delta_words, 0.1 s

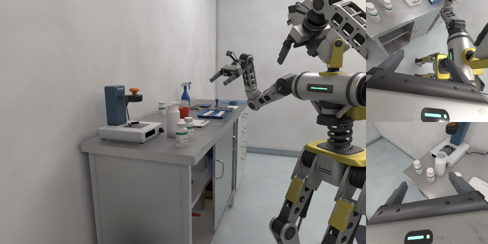R 184 72 1320, -76 52 -39, -50 -9 86, 105. L 387 -32 893, -3 66 75, 94 -23 24, 110. Camera 1257, 0 21 98, 100 2 0

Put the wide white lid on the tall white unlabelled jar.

R left 25 down 17 away 26 tipnear 1 ccw 2 close 4 L right 0
